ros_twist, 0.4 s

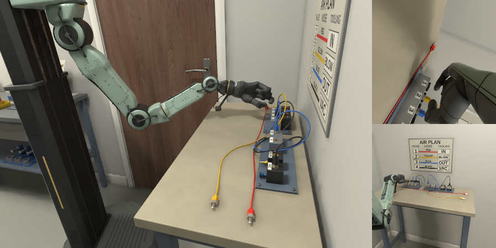R 828 12 74, 68 -67 -28, 70 71 0, 15, tips 21 31 129, 23 79 131, 8 52 84, -13 49 74. Camera 573 -934 411, -10 91 -39, 99 7 -9

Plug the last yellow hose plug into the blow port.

twist: {linear: {x: -0.161, y: -0.060, z: 0.085}, angular: {x: 0.45, y: 0.21, z: -0.39}}
gripper: {position: 0.015}
thumb: {thumb_x: 0.002, thumb_y: 0.003, thumb_z: -0.001}
index: {index_x: 0.000, index_y: 0.000, index_z: 0.000}
middle: {middle_x: -0.002, middle_y: 0.000, middle_z: 0.007}
ring: {ring_x: 0.000, ring_y: 0.000, ring_z: 0.006}
